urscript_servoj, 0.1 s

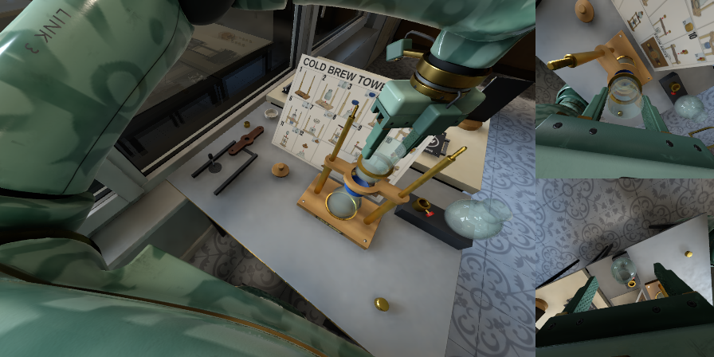R joints 145 71 -119 99 -118 122 -80, 477 -432 277, -1 -1 -100, -90 44 1, 98. L joints 128 -5 -101 76 148 -101 133, 481 -89 261, -1 -1 -100, 42 -91 0, 55. Torso joints 211. Base. Head 22 57. Camera 189 27 511, 51 21 -84, 38 -92 0
servoj([2.5356, 1.2411, -2.0832, 1.7331, -2.0652, 2.1357, -1.4007]) # right
rq_move(29) # right
servoj([2.2360, -0.0866, -1.7691, 1.3222, 2.5875, -1.7564, 2.3165]) # left
rq_move(127) # left
set_torso([0.211])
set_base([0.000, 0.000, 0.0000])
set_head([0.3918, 0.9879])

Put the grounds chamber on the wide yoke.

servoj([2.2352, -0.0849, -1.7695, 1.3267, 2.5854, -1.7540, 2.3179]) # left
rq_move(150) # left
